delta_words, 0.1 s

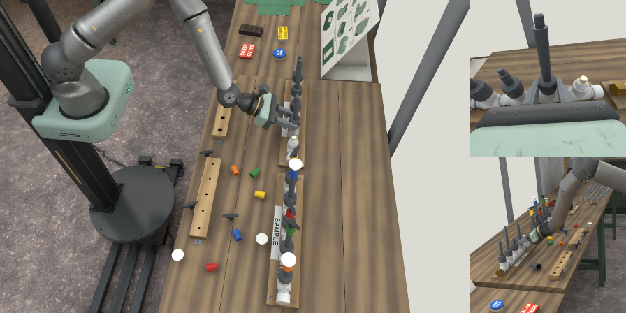R 141 877 756, 89 42 -15, -17 0 -99, 33. Camera 959, -4 81 58, 100 5 0

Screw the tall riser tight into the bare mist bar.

R left 1 away 1 cw 10 close 10
